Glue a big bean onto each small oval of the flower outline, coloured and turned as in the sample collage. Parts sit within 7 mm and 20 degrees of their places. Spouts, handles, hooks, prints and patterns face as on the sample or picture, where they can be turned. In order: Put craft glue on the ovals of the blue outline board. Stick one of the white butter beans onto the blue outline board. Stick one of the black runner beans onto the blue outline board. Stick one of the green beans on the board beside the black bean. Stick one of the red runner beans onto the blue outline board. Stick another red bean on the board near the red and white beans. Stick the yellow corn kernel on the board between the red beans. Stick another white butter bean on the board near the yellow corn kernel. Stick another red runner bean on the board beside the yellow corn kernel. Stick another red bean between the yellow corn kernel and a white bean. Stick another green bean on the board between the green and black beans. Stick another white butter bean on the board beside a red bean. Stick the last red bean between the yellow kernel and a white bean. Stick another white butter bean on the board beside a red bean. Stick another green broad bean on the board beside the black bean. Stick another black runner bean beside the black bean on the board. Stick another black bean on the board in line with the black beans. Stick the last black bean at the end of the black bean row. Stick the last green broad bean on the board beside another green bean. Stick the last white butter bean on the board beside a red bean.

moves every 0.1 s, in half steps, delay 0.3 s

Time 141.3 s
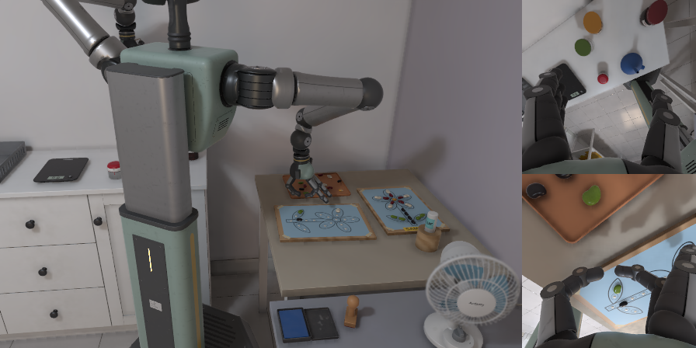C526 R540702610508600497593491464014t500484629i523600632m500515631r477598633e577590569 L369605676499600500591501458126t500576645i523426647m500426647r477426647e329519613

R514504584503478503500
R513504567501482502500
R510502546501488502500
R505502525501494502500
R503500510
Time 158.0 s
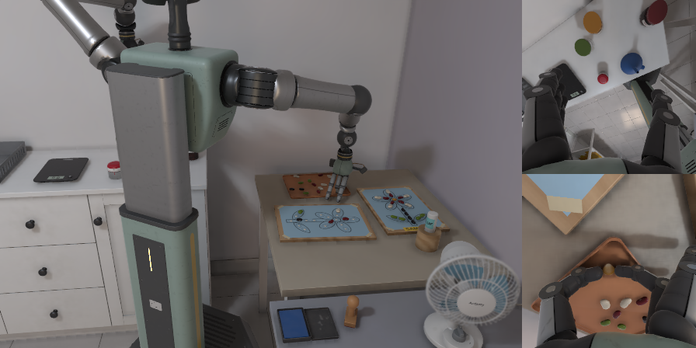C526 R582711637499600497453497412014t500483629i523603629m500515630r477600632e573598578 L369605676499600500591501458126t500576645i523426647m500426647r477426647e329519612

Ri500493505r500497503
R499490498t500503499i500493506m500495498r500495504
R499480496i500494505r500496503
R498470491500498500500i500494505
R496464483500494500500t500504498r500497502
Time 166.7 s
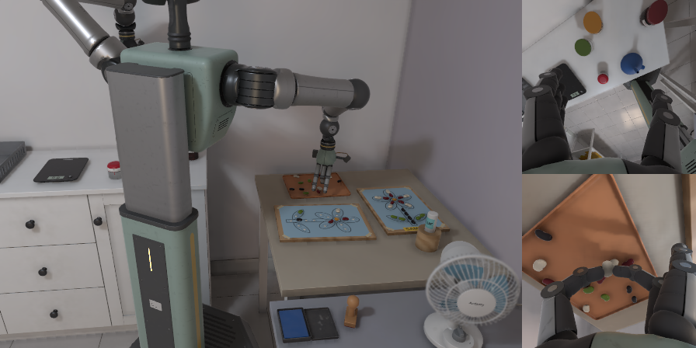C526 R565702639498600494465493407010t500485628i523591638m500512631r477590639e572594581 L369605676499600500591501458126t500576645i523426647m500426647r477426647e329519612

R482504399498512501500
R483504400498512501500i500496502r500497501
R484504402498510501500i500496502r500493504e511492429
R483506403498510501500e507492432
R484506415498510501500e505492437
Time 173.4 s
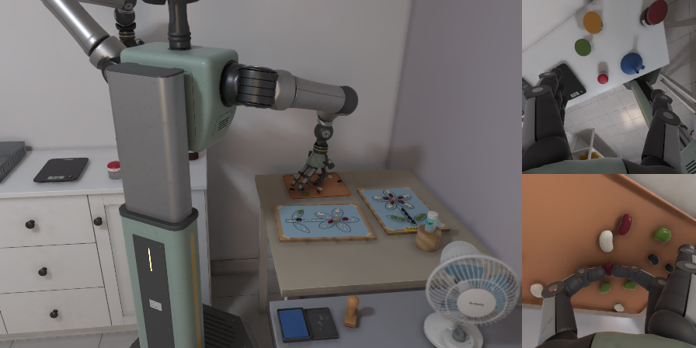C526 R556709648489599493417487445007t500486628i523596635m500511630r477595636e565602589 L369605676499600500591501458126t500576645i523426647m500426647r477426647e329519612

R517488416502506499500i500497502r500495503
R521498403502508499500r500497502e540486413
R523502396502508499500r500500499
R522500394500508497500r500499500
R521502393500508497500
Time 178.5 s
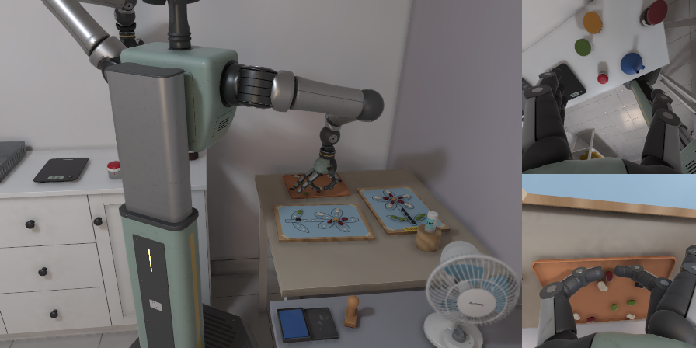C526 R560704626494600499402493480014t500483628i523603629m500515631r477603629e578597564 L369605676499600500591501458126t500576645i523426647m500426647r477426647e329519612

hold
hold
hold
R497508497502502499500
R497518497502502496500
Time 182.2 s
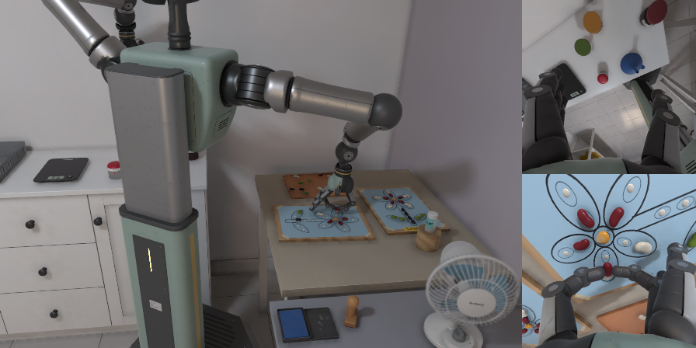C526 R569704587493600502403493524008t500485629i523587641m500512631r477583643e580590526 L369605676499600500591501458126t500576645i523426647m500426647r477426647e329519613

hold
hold
R496510498
R495520497
R495520497499500498500
R497514497m500496498
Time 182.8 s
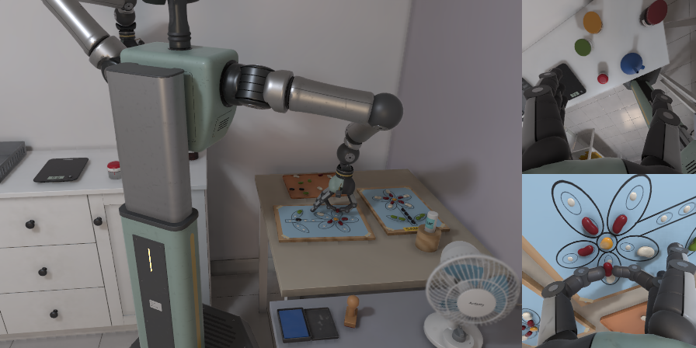C526 R569705586493600502404493526008t500485629i523587641m500512631r477583643e580590524 L369605676499600500591501458126t500576645i523426647m500426647r477426647e329519613

R499506498t500501500m500499500
Rt500499500m500501500
hold
Rt500499500
Rt500498500m500501500
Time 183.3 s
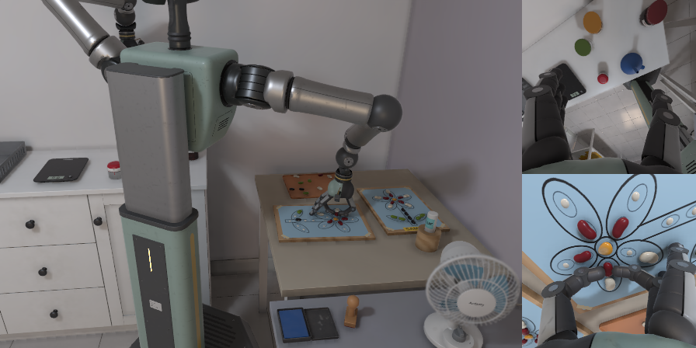C526 R568708586493600502404493526008t500485629i523588641m500512631r477584642e580591526 L369605676499600500591501458126t500576645i523426647m500426647r477426647e329519613

R499500498
R499494498t500497500m500503500
R500484500t500498500
R496474511t500499500r500497502
R493468523500498500500i500505496r500506496
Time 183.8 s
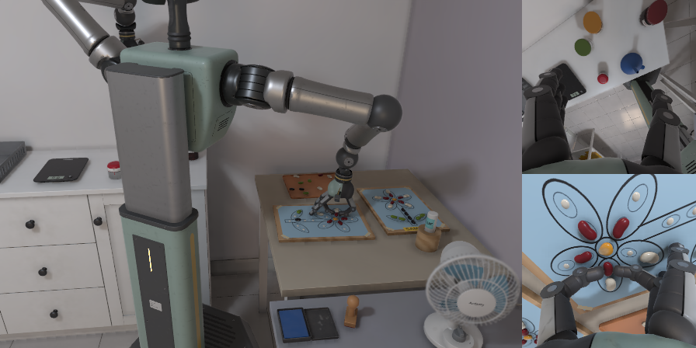C526 R568708586493600502404492525012t500484629i523588640m500513631r477585642e580591526 L369605676499600500591501458126t500576645i523426647m500426647r477426647e329519613

R489476543500496500500i500510493r500512492e506498536
R482484564500494500500i500511492r500513491
R479492579500494500500i500510492r500511493
R476500587501492502500i500506494r500507495
R475502593501492502500i500505496r500505496
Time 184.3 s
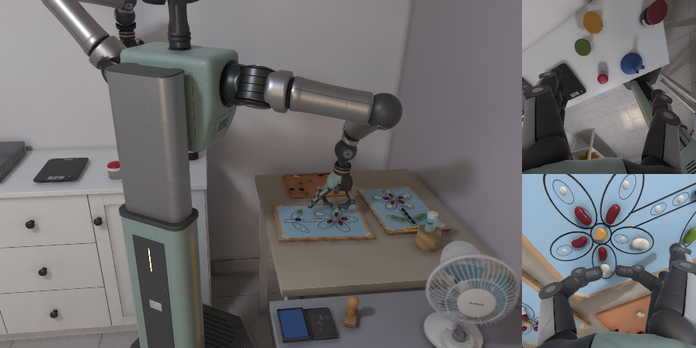C526 R567703591493600502403493524016t500482629i523591638m500516631r477588640e580591529 L369605676499600500591501458126t500576645i523426647m500426647r477426647e329519613

R477502591498492501500r500504496
R475502593500492500500r500504497
R475502593501492502500
R475502593501492502500
R477502591501492502500e469506592
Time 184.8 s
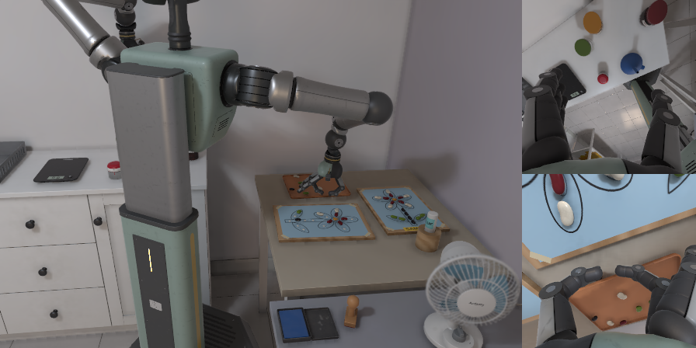C526 R562702616492600501402492517016t500482629i523603629m500516631r477600631e580596551 L369605676499600500591501458126t500576645i523426647m500426647r477426647e329519613

R475504593501492502500
R475504590500492500500
R478502575500494500500
R483502561501496502500
R489502540501496502500
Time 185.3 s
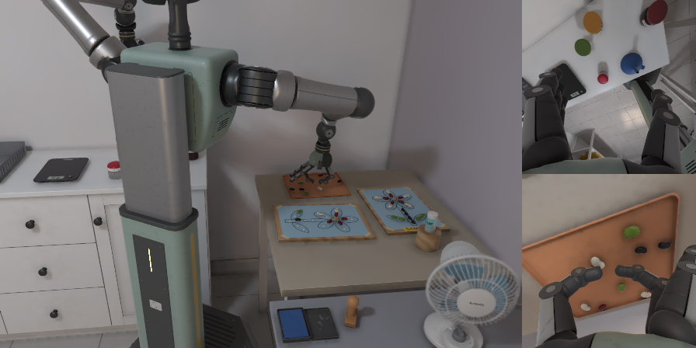C526 R556704642490600501401490509016t500482629i523602630m500516631r477603629e573599577 L369605676499600500591501458126t500576645i523426647m500426647r477426647e329519612

R493500523
R498498510
hold
hold
hold
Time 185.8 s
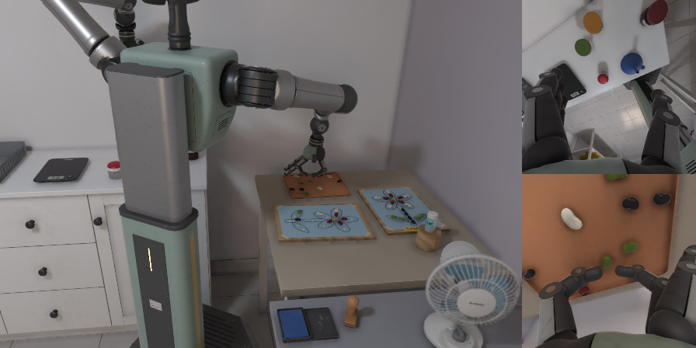C526 R552704657490599500401490505016t500482629i523602630m500516631r477603629e564601591 L369605676499600500591501458126t500576645i523426647m500426647r477426647e329519612

R502508496
R502518496500498500500
R500524497
R500522497500498500500
R500518497
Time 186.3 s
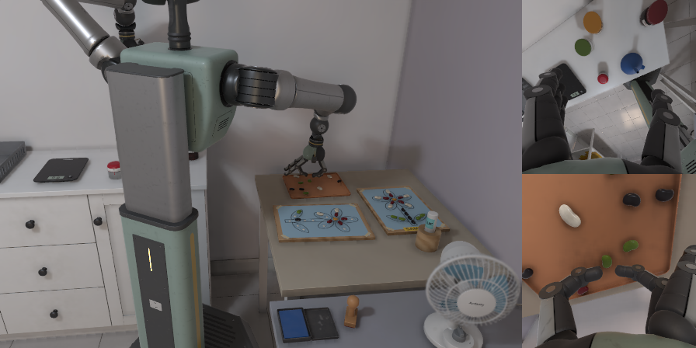C526 R552706658490599501401490505016t500482629i523602630m500516631r477603629e564601591 L369605676499600500591501458126t500576645i523426647m500426647r477426647e329519612

R499510498
R500504497
hold
Rt500501501m500498500
Rt500505501m500495500
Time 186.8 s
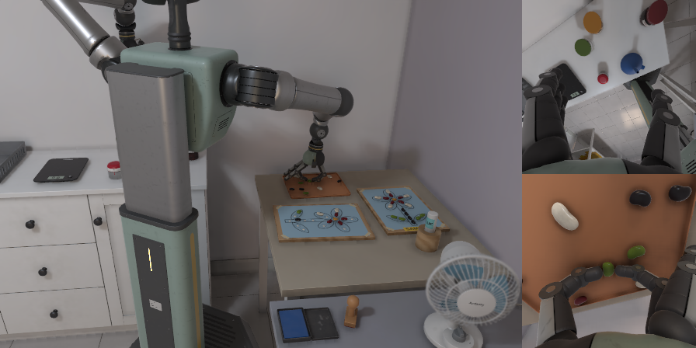C526 R552710658490599500401490503016t500482629i523602630m500516631r477603629e562604593 L369605676499600500591501458126t500576645i523426647m500426647r477426647e329519612

Rm500495500
Rt500504500m500494499
Rt500500499m500497498
R499502498t500501498i500497503m500494496r500496503
R499500498i500494505r500494505
R500492497t500503498i500492506m500494497r500494505
R500482497i500493505r500494505
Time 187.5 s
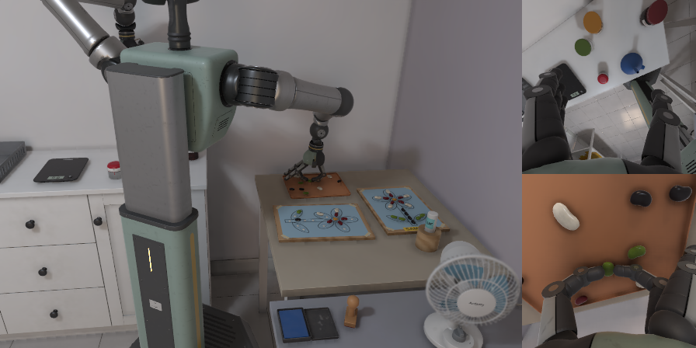C526 R552710658490599500401490503011t500484629i523602630m500514631r477603629e562604593 L369605676499600500591501458126t500576645i523426647m500426647r477426647e329519612

R498470491i500494505r500494505
R495462481502502499500i500493504r500493505
R491466461502508499500t500503499i500493504
R485476440500512500500i500496503r500498501
R481488420500516500500i500494503r500498501
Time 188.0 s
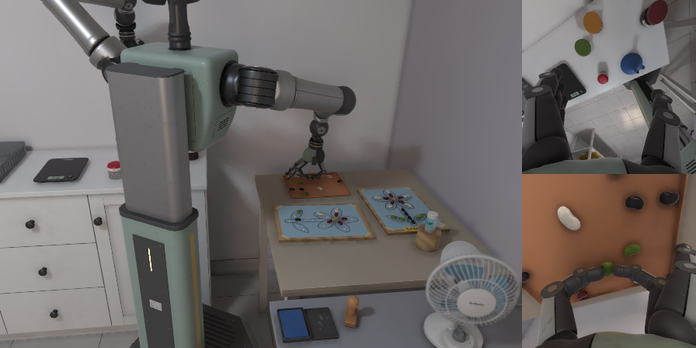C526 R552707657490599500401490503010t500485628i523593637m500512631r477595636e564602591 L369605676499600500591501458126t500576645i523426647m500426647r477426647e329519612

R478496407500518500500i500495502r500497502
R476500401501520502500i500499500r500496502e533496424
R472502399500520503500i500499501
R472502396498520501500
R473504398500520500500r500497502
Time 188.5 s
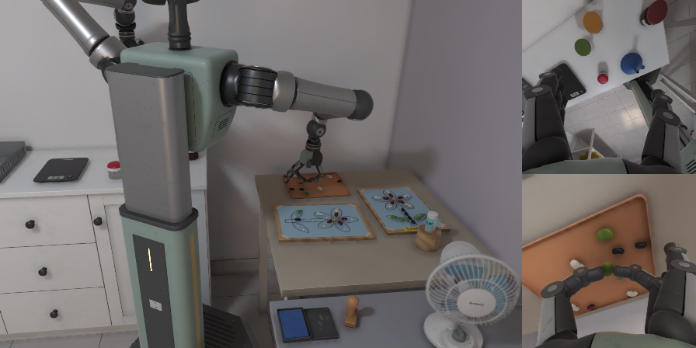C526 R546702637491600502402491517010t500485628i523583643m500513631r477588640e573601574 L369605676499600500591501458126t500576645i523426647m500426647r477426647e329519612

R473504401500520500500
R472506399500520500500i500501499r500497502
R473506398500520500500
R475504399498520501500i500501499m500494497r500500499
R476502414500518503500i500499500
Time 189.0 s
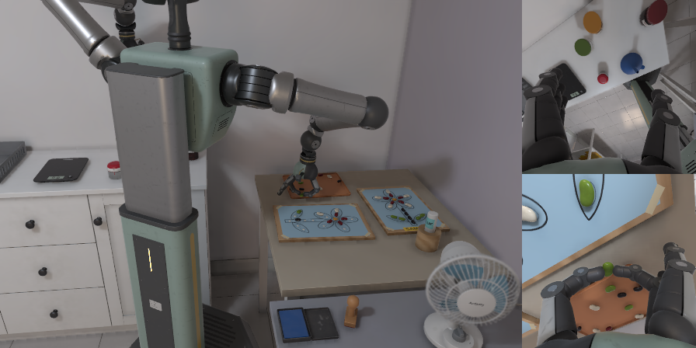C526 R539703612491600504407490534010t500485628i523583643m500513631r477584642e579600552 L369605676499600500591501458126t500576645i523426647m500426647r477426647e329519612

R480502428501514502500r500500499
R488502450500508500500
R492502471500504500500
R496500488500502500500
hold
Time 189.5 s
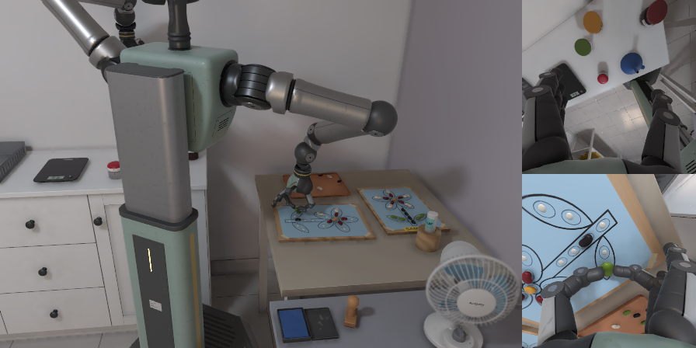C526 R531704586491599506415490551010t500485628i523582643m500513631r477582642e580598533 L369605676499600500591501458126t500576645i523426647m500426647r477426647e329519613

hold
hold
R499512496
R498522494e499506508
R496520495e500504513
R499512498t500502500m500495498e499504508
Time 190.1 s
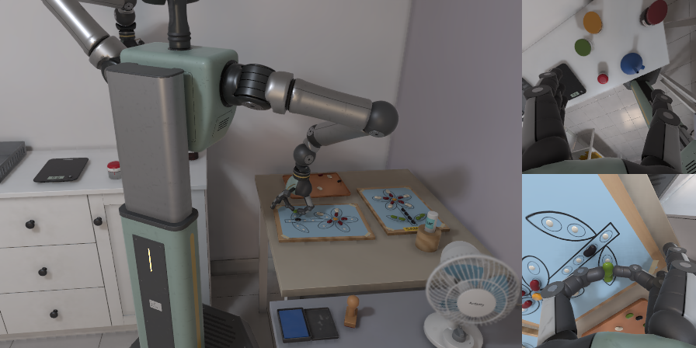C526 R531704584491599506415490552010t500485628i523582643m500513631r477582642e580597530 L369605676499600500591501458126t500576645i523426647m500426647r477426647e329519613

R499506498t500501500m500498499
Rt500499500m500501500
hold
Rt500498500m500502500
hold
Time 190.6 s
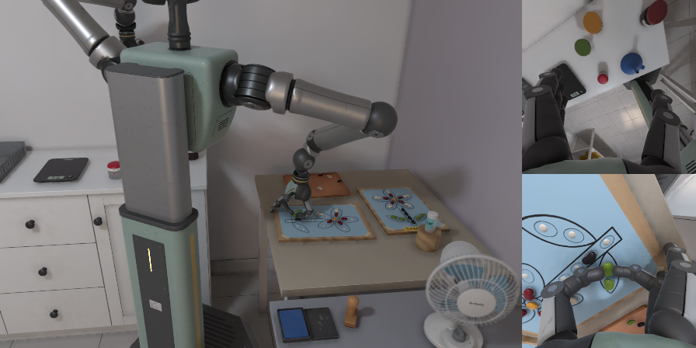C526 R530708584491599506415490552010t500485628i523582643m500512631r477583642e580598532 L369605676499600500591501458126t500576645i523426647m500426647r477426647e329519613

Rt500497500m500503500
hold
R499498498t500499500
R500492500t500501500r500499501
R501484502t500501500r500498501
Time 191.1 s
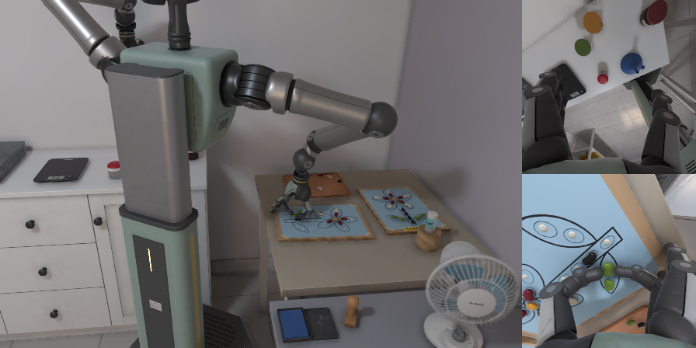C526 R530709584491599506415489552013t500483628i523582643m500514631r477583642e580598532 L369605676499600500591501458126t500576645i523426647m500426647r477426647e329519613

R505474509499496498500i500506497r500505498
R512468521499492498500t500500501i500512493r500511493
R520474540500488500500i500516490r500513492
R528486557499484498500i500513491r500512492
R537494573499478498500i500509493r500508494
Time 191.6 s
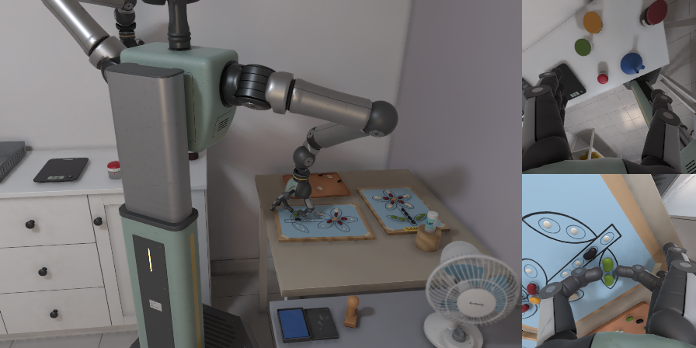C526 R531706584492599506415490551016t500482628i523583642m500516631r477583642e580597532 L369605676499600500591501458126t500576645i523426647m500426647r477426647e329519613

R541498582499474498500i500504496r500507494
R544500585499474498500i500504497r500505496
R543500584500476497500
R543500584500476497500e491500572
R543502584500474497500
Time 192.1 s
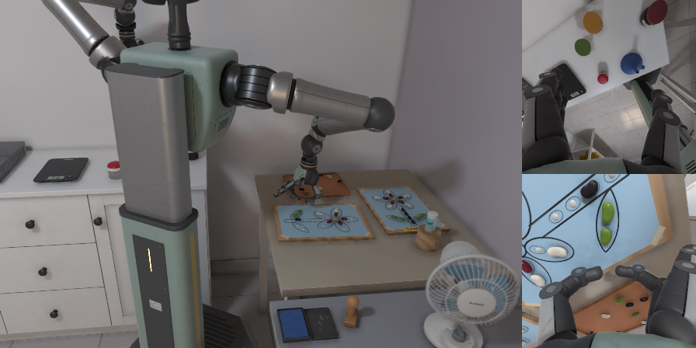C526 R540702601492600503407491535016t500482629i523599632m500516631r477599632e580598543 L369605676499600500591501458126t500576645i523426647m500426647r477426647e329519613

R542502587500474497500
R541502585500474497500
R541502582500476497500
R543502584500476497500
R543502584500474497500
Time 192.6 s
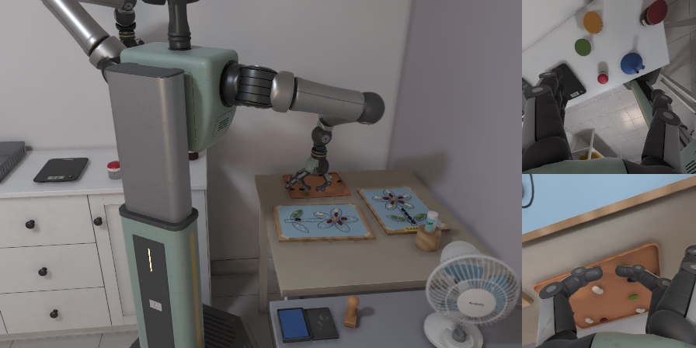C526 R553703625493600501401493512016t500482629i523603629m500516631r477602629e578599562 L369605676499600500591501458126t500576645i523426647m500426647r477426647e329519612

R543502584500474497500
R541504582500476497500
R540504581500476497500
R537502571500478497500
R530502556503482497500
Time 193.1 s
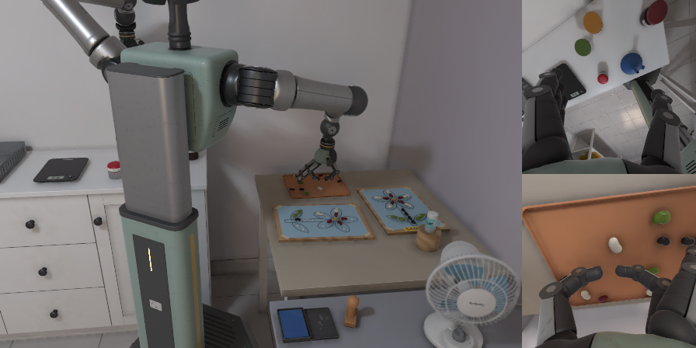C526 R565704649495600499401495487016t500482629i523603629m500516631r477602629e569600584 L369605676499600500591501458126t500576645i523426647m500426647r477426647e329519612

R522502536503488497500
R515500521502494499500
R508498509
hold
hold
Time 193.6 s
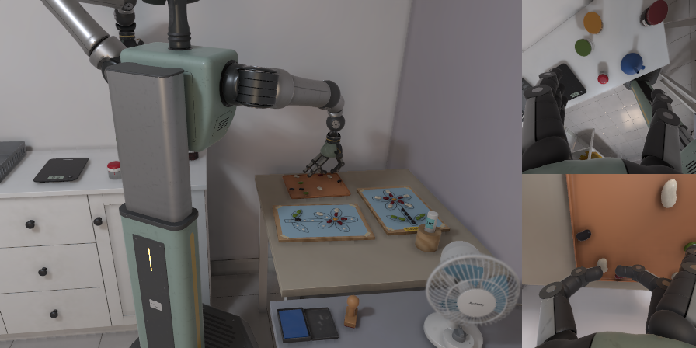C526 R574705667496600499405496469016t500482629i523603629m500516631r477602629e551602605 L369605676499600500591501458126t500576645i523426647m500426647r477426647e329519612

hold
hold
hold
R498498491
hold
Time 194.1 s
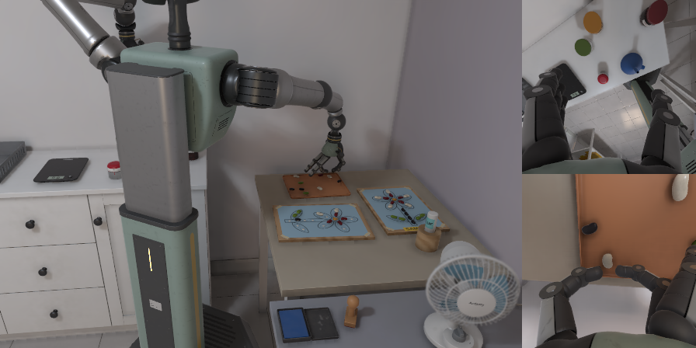C526 R576704669497600499405497468016t500482629i523603629m500516631r477602629e547603609 L369605676499600500591501458126t500576645i523426647m500426647r477426647e329519612

hold
hold
hold
R499508498
R499518498
R499522496e463522518
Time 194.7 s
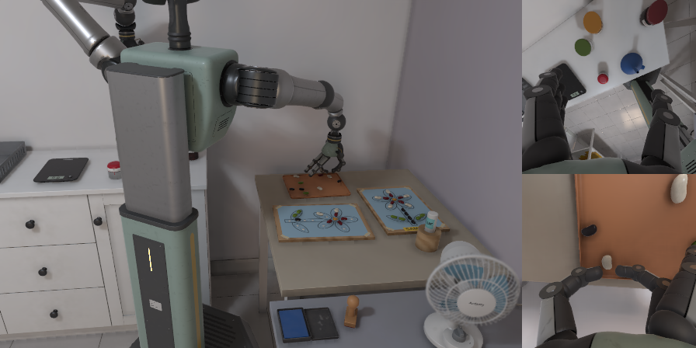C526 R576704668497600499405497468016t500482629i523603629m500516631r477602629e548602608 L369605676499600500591501458126t500576645i523426647m500426647r477426647e329519612

R500520497e463522518
R500516497502502499500e469522515
R499510496e482516507
R499504496500500500500e490508503
R499504493t500499501
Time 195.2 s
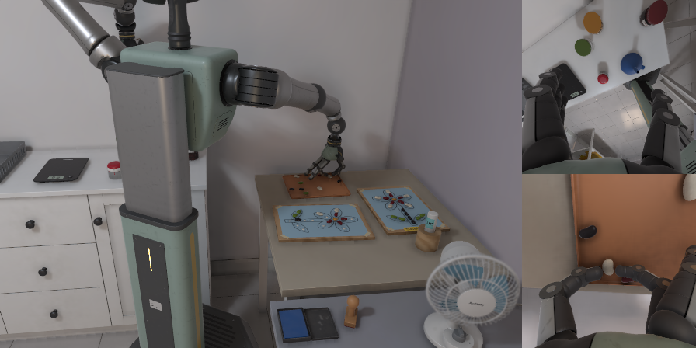C526 R576709669497600499405496468016t500482629i523603629m500516631r477602629e541606611 L369605676499600500591501458126t500576645i523426647m500426647r477426647e329519612

Rt500498501
R499502493t500500501m500498500
Rt500504501m500495500
hold
Rt500499500m500499499
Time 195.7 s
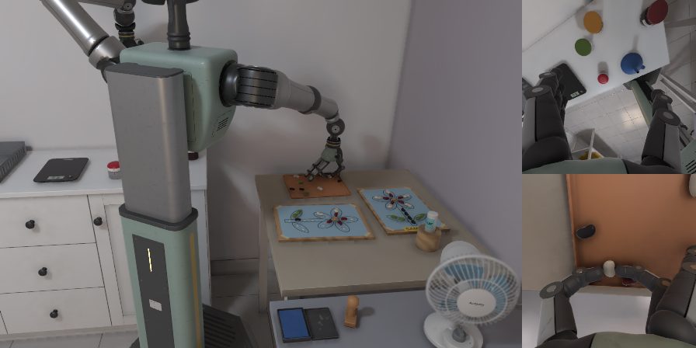C526 R576710669498600499405498468015t500483628i523603629m500516631r477602629e539608612 L369605676499600500591501458126t500576645i523426647m500426647r477426647e329519612

Rt500501499i500497503m500496497r500497502
Ri500494505m500495497r500494505
R498500491i500494505r500494505
R498492491i500494505r500494505e512492496
R500482490t500502499i500494505r500494505e530480489
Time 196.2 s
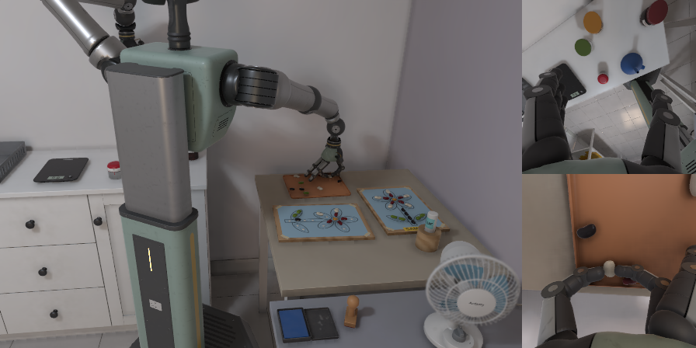C526 R576710669497600499405497468012t500485628i523603629m500515631r477602629e539608612 L369605676499600500591501458126t500576645i523426647m500426647r477426647e329519612

R499470486500504500500t500503499i500494505r500493505e558466473
R495462475500506500500r500493504e577460458
R493462457500512500500r500496502
R489472436501520502500r500496502
R484484417500528503500r500494503
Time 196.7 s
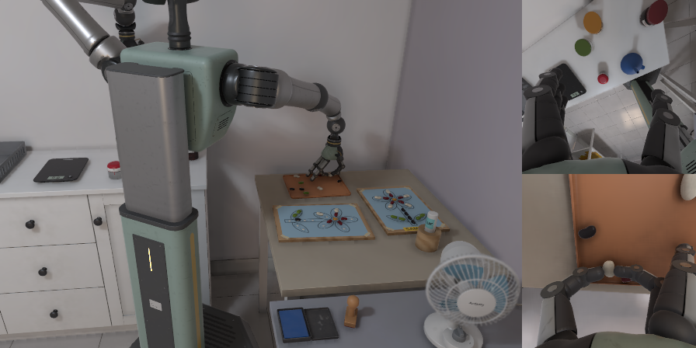C526 R576708668497600499405497469011t500484628i523594637m500514630r477593637e546604609 L369605676499600500591501458126t500576645i523426647m500426647r477426647e329519612

R481494404500532503500
R480498397500534503500
R478500394501534504500
R478500394501534504500
R480502393500536503500
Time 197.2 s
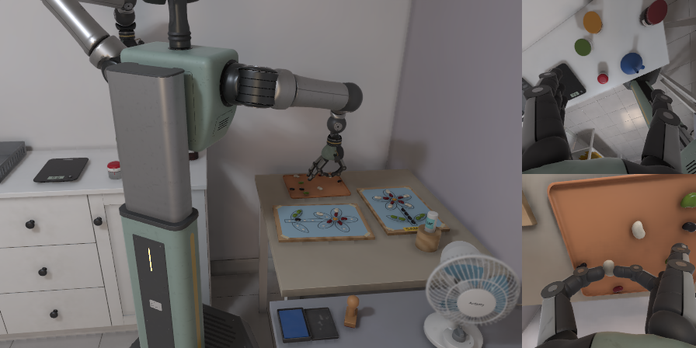C526 R572702650497600500400497491010t500485628i523591639m500513630r477584642e569598584 L369605676499600500591501458126t500576645i523426647m500426647r477426647e329519612

R481502394500536503500
R479502396500536503500
R480502393500536503500
R480504393501536502500
R481504394503534503500
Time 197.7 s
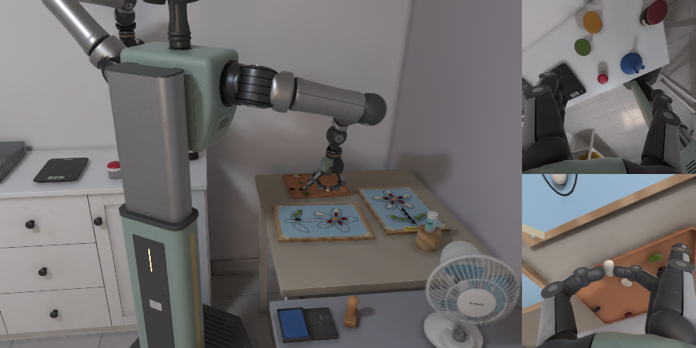C526 R566703623494600502402494521010t500485628i523591639m500513630r477583643e579598554 L369605676499600500591501458126t500576645i523426647m500426647r477426647e329519612

R480504393503536503500
R479502396501536502500
R480502397501534502500
R482502409500530503500
R486500426500524503500
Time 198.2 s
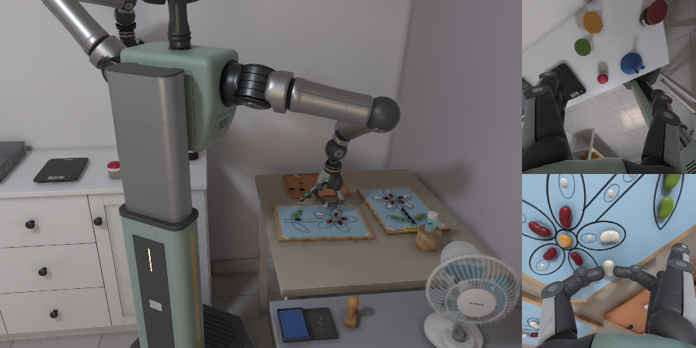C526 R559704592493600506418491556010t500485628i523591639m500513630r477583643e580593527 L369605676499600500591501458126t500576645i523426647m500426647r477426647e329519613

R489500449501516502500
R493500469501510502500t500504498m500497500
R497500484
hold
hold
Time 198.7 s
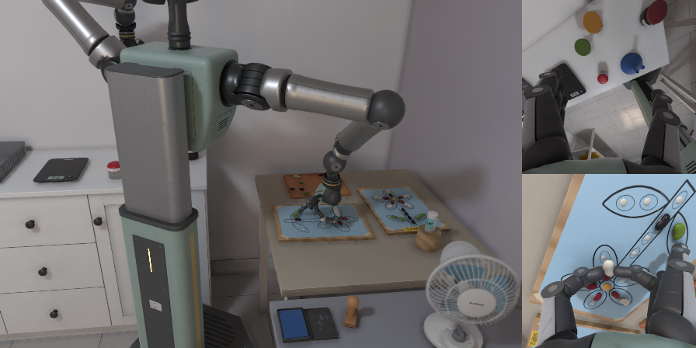C526 R555704570494599508435490575010t500485628i523591639m500513630r477583643e576584510 L369605676499600500591501458126t500576645i523426647m500426647r477426647e329519613

Rm500495498
hold
hold
R498500501
R500500503
hold
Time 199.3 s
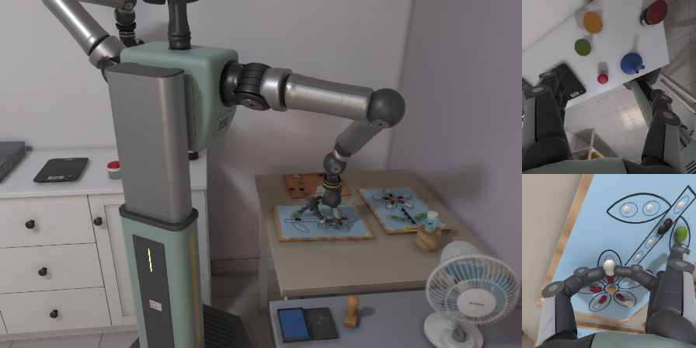C526 R554704568493599508437489577010t500486628i523591639m500514631r477583643e575583509 L369605676499600500591501458126t500576645i523426647m500426647r477426647e329519613

hold
hold
R498510501
R497520503502500499500
R497520500
R499512498t500503499m500496499
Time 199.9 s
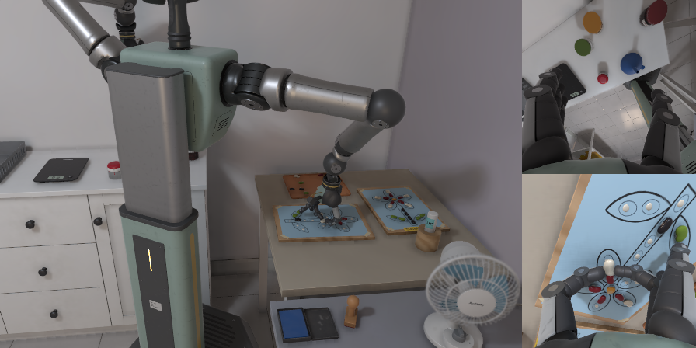C526 R555705569493599508436489577010t500486628i523591639m500514631r477583643e576583509 L369605676499600500591501458126t500576645i523426647m500426647r477426647e329519613

R497506500t500501500m500499500
Rt500499500m500501500
hold
Rt500498500
Rm500501500
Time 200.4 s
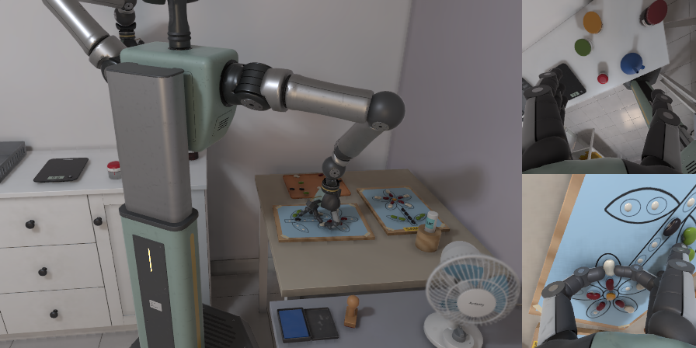C526 R554708569494599509436489576011t500486628i523591639m500514631r477583643e576585511 L369605676499600500591501458126t500576645i523426647m500426647r477426647e329519613

Rt500497500m500502500
Rt500498500
R499498498t500500501m500500499
R500490500t500501500m500499500
R501482502
